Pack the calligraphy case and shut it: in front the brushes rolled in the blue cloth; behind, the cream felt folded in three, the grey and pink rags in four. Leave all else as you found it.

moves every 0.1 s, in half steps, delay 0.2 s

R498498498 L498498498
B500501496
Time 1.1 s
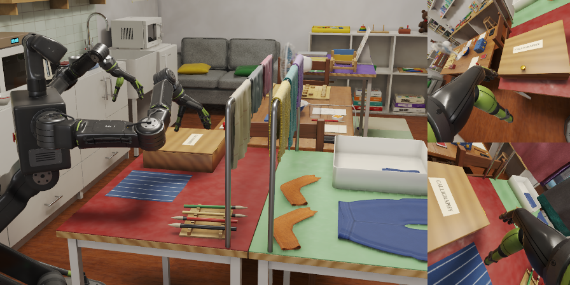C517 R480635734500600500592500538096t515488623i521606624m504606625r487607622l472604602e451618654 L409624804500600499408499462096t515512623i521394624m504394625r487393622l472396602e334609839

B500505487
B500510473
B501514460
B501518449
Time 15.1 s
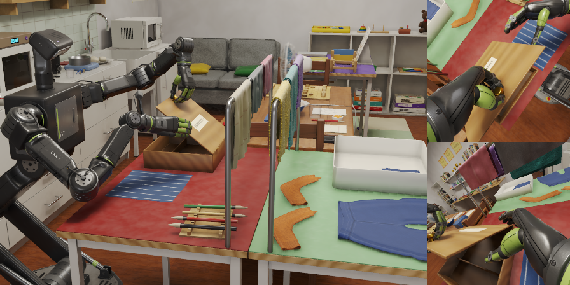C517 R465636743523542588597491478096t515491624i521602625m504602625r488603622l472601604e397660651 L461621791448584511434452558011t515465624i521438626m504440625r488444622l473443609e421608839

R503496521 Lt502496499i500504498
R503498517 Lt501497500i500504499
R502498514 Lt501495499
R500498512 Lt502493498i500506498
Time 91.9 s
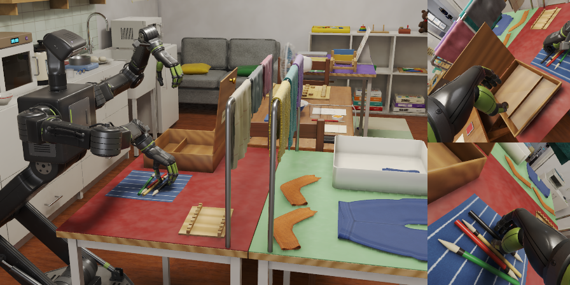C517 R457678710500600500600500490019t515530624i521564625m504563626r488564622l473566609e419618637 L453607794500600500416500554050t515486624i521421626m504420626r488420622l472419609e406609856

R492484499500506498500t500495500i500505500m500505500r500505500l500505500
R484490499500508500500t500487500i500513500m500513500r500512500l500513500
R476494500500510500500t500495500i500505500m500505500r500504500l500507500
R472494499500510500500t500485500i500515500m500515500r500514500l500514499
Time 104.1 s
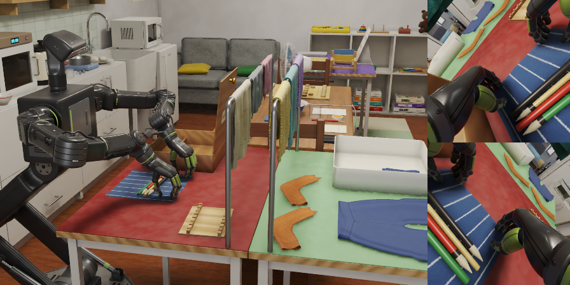C517 R460680682500600500600500508026t515526624i521567625m504567625r487568622l473570609e398619613 L469680726500600500413500549026t515473624i521433625m504432625r488432622l472430609e447629815

R500502502 L498502500
R498504502 L498504500
R498506500 L498506502
R498506500 L498506502
R498508500 L500506500
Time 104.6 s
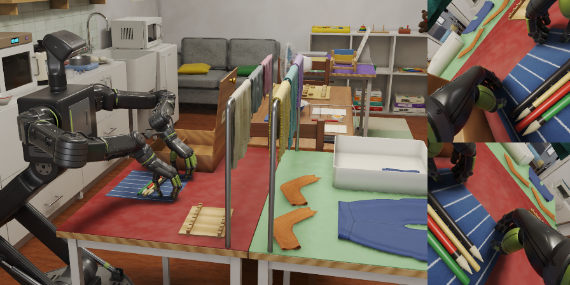C517 R460681682501600500600499508026t515526624i521567625m504567625r487568622l473570609e398619613 L469682726500600500413500549026t515473624i521433625m504432625r488432622l472430609e447630815

L500504500
L498504500
L498506500
R496506499i501500501
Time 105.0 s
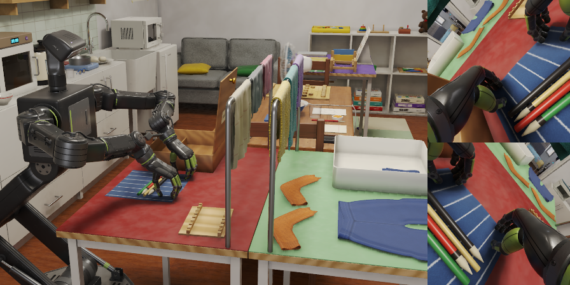C517 R460681682501600500600499508026t515526624i521567625m504567625r487568622l473570609e398619613 L469682726500600500413500549026t515474624i521433625m504432625r488432622l472430609e447630815

Li500499500
hold
Ri500501500
Lt500500501i500499501
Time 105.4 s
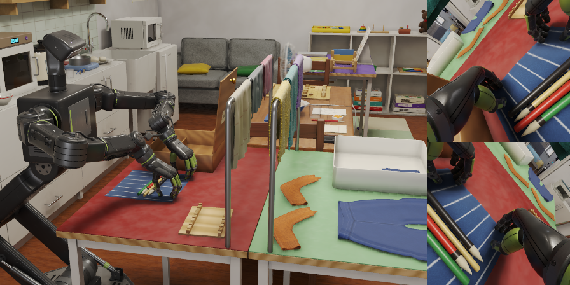C517 R460681682501600500600499508026t515526624i521567626m504567625r487568622l473570609e398619613 L469682726500600500413500549026t515474624i521433625m504432625r488432622l472430609e447631815

hold
Lt501500501
hold
Rt499500501 Lt501501500
hold
Li500499500
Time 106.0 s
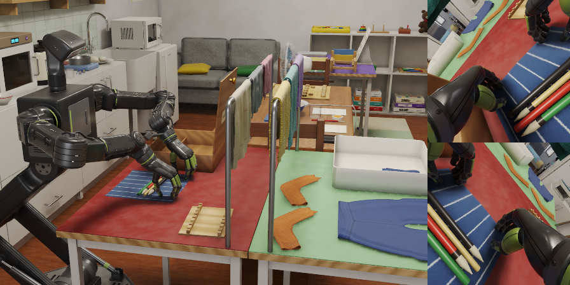C517 R460681682501600500600499508026t515527624i521567625m504567625r487568622l473570609e398619613 L469682726500600500413500549026t515473625i521433626m504432625r488432622l472430609e447630815

hold
Rt500499500
hold
Lt501501500
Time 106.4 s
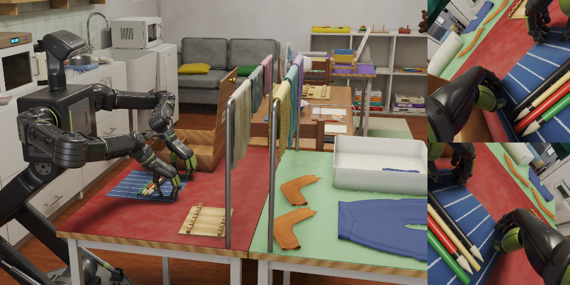C517 R460681682500600500600500508025t515527625i521567625m504567625r487568622l473570609e398619613 L469682726500600500413500549026t515474625i521433626m504432625r488432622l472430609e447630815

Rt500499500
Li500499500
Rt500499500
Lt502500500
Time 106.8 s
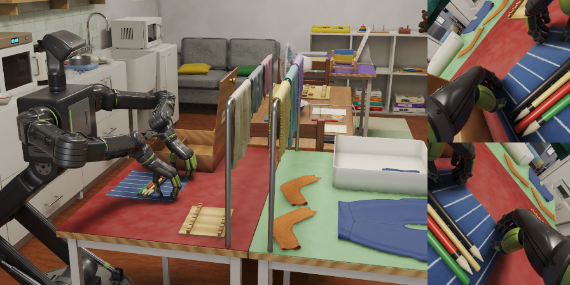C517 R460681682501600500600499508026t515527624i521567625m504567625r487568622l473570609e398619613 L469682726500600500413500549026t515474624i521433625m504432625r488432622l472430609e447631815

Rt500498500
hold
Li500498500
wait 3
R498506500499500504500 L500504502502500500500
R498508500499500506500 L500504500504500503500
R498508500499500506500i499501501 L498504500503500505500
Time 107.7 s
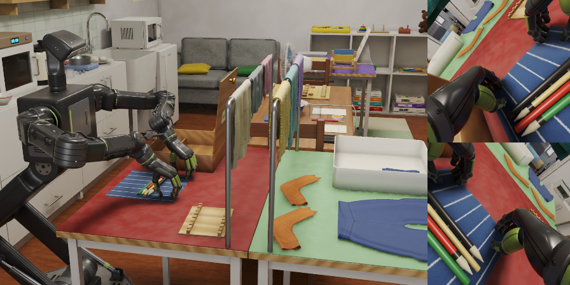C517 R460681682500600500600500508026t515526624i521567625m504567625r487568622l473570609e399619614 L469682726500600500413500549027t515474624i521432625m504432625r488432622l472430609e447630815

R498506500499500506500
Rt500501500 L498506502502500502500t499497499i501500500m500501500r499505500l500505500
Ri501500500r500496500l499496500 Lt500491498i500503499m500502499
Rt501507499i500497499m500499500r500493500l500493500 Lt500482495i500508498m500504498r500504500
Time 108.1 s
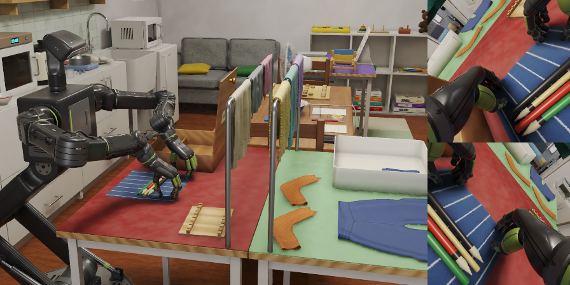C517 R460681682498600500600502508026t515525624i520566626m504567625r487568622l473570609e399618614 L469682726498600501413498549027t516474624i521432625m504433625r488432622l472430609e447630815

Rt501513497i500493498m500497499l500494500 Lt502476491i499512497m500506498
R498498500500500500500t502518495i500491498m500495499 L498498500500500500500t502481493i500511498m500506499r500501500l500501500
Ri500492498 Li500507498m500505499r500502500l500502500
Ri500495499m500497500r500498500l500498500 Lt501494498i500507498m500504499r500503500l500504500
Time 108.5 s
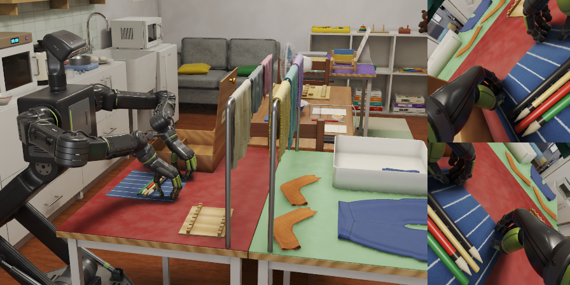C517 R460681682498600500600502508014t516535623i521562624m504565624r487561622l473563609e399619614 L469683726498600502413497549000t517453618i521442622m504438623r488437622l472435609e447630814

Rt500504499i500496499m500497499r500497500l500497500 Lt501493498i499508498m500504500r500504500l500504500
Ll500504500
Rt498484504i500509502m500504501r500503500l499502500 Lt498520507i500493502m500493503r500498500l500498500
R491494503500500498500t498472504i500521502m500517502r500516500l500518500 L495494503498500498500t498532506i501481501m500480502r500487500l500483500
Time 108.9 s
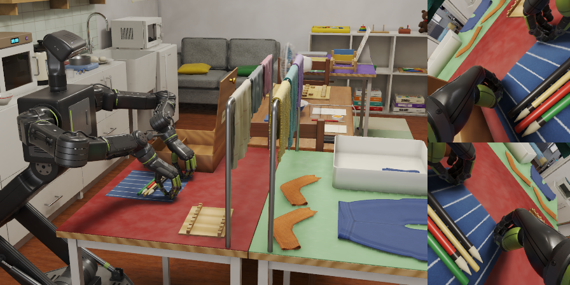C517 R460681682498600500600502508000t517544620i521556623m504560623r487558622l473560609e399618614 L469683726498600502413497549000t517450618i520442624m504444623r487441622l472439609e447630814

R481490503499500496500t499472504i500522502m500518502r500516500l500519500 L487486506497500495500t499533505i501479502m500482502r500480500l500482500
R483490503499500496500t500483501l500515500 L487488506i500484501m500485501
Rm500505500r500509499l500507500 Lt500508500i500494500m500493500r500491500l501493499
Ri500502500l500503500 L498498500
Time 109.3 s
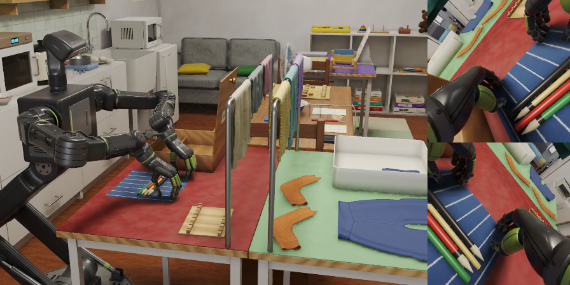C517 R458680683500600500600500508043t515518624i521576625m504576625r487573622l473577610e398618613 L468681727500600500413500549041t515481624i521424625m504426625r487426622l472423610e446630816

R498500500r500504500 Ll500497500
hold
hold
hold
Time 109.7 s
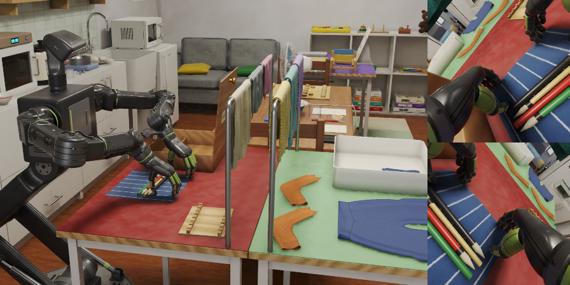C517 R458680683500600500600500508050t515514624i521579625m504579625r487580622l473582610e398618613 L467681727500600500413500549050t515486624i521420625m504420625r487420622l472418609e447630816

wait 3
R500500500 L498500502
R500504500 L498502502
R498504502 L500504502
R498504502 L500504500
R498504502 L498504500
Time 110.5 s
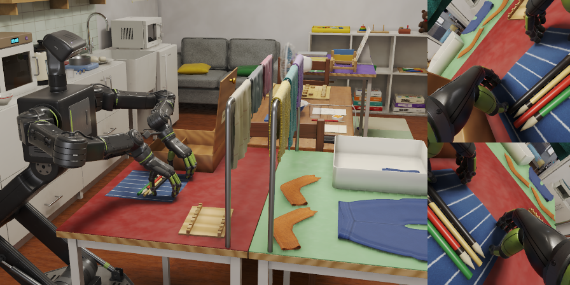C517 R458680683500600500600500508050t515514624i521579625m504579625r487580622l473582610e398619613 L467681727500600500413500549050t515486624i521420625m504420625r487420622l472418609e446630816

R498504500 L498502500
R498504500m500501500 L498502500
L498504502
L500504502
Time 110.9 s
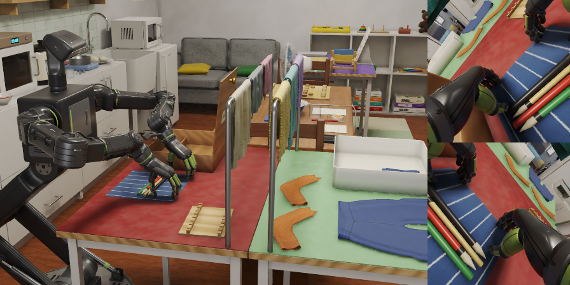C517 R458681683500600500600500508050t515514624i521579625m504579625r487580622l473582610e398619613 L467682727500600500413500549050t515486624i521420625m504420625r487420622l472418609e446631816

R498504500
Li500501500
hold
Rm500502501
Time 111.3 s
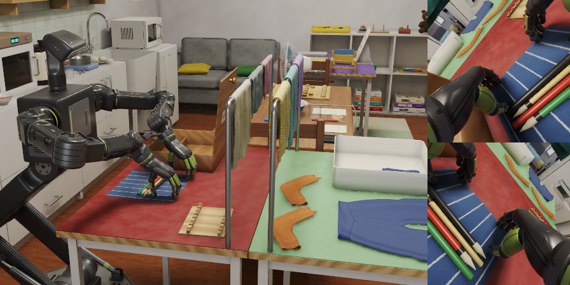C517 R458681683501600500600499508050t515514624i521579625m504579625r487580622l473582610e398619613 L467682727500600500413500549050t515486624i521421625m504421625r487420622l472418609e446631816

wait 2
Rt500510500i500495500m500496500r500495500l500490500 Lt500490500i500510500m500510500r500505500l500510500
Lt500495500i500502500m500501500l500506500
Rt500505500i500495500m500495500r500495500l500496500 Lt500490499i500504500m500501500r500506500l500505500
Rt500504500i500495500m500495500r500495500l500498500 Lt501488498i500504499m500501499r500506500l500503500
Rt500503500i500495500m500496500r500495500 L500502500
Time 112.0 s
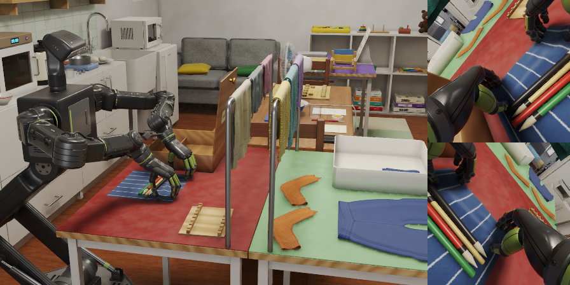C517 R458681683500600500600500508039t515521624i521576625m504575625r487575622l473573610e398619613 L467682727500600500413500549043t515482624i521425625m504424625r487425622l472425609e446631816

Ri500495500m500496500 L498502502i499505500m500503500
Ri500499500m500499500r500496500l500497500 L498502502t500496500i499504500m500503500r500502500l500502500
Rt501507499i500496499m500499500r500496500l500496500 Li500504500m500503500r500503500l500503500
Rt501510498i500494499m500498500 L498504502t500497500i500505500m500503500r500503500l500503500
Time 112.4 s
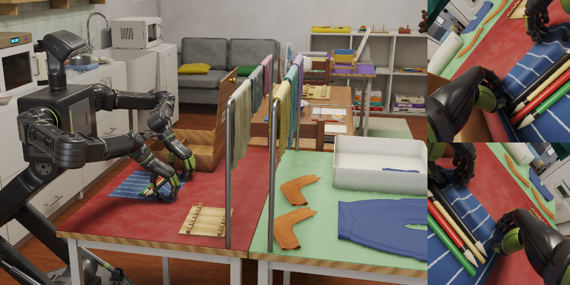C517 R458681683501600500600499508034t515523624i521572625m504570625r487570622l473572610e398619613 L467682726500600500413500549028t516471623i521429625m504427625r487430622l472428609e446631816

R496504499r500498500 Lt500497499m500503500r500503500l500503500
Rt500507499i499495500m500497500r500498500l500498500 Lt500497499i500505499m500503500r500503500l500503500
Rt500503500r500497500l500497500 L497504504t500499500i500504499r500503500l500503500
R496504499t500499500 Lt499502501i500502500
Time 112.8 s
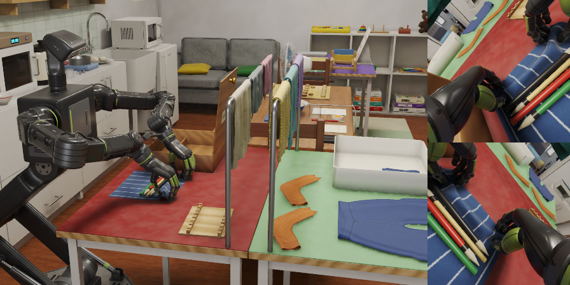C517 R458681683501600500600499508020t516533623i521568625m504568625r487566622l473568610e398619613 L468682726500600499413500549019t516467622i521433625m504432624r487435622l472432610e446631816

Rt500498501m500498500r500497500l500497500 Lt499504501
Rt499497501 Li499500500r500501500l501501500
Ri500498500m500499500 Lt500503501m500500501r500501500l501502500
Rr500499500l500499500
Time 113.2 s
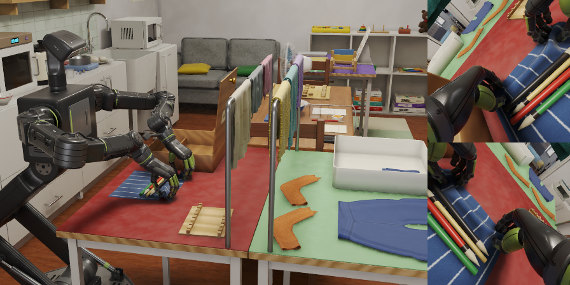C517 R458681683501600500600499508021t515531624i521568625m504566625r487562622l473565610e398619613 L467682726500600499413500549022t515470623i521433625m504432624r487436622l472434610e446631816

Rt500499500r500499500l500499500 Li500500501
hold
Rt500503500i500496500m500499500r500499500 Lt500498500i500502500m500501500r500501500
Rt501507499i500494499m500498500 Lt500493498i500505499m500503499l500501500
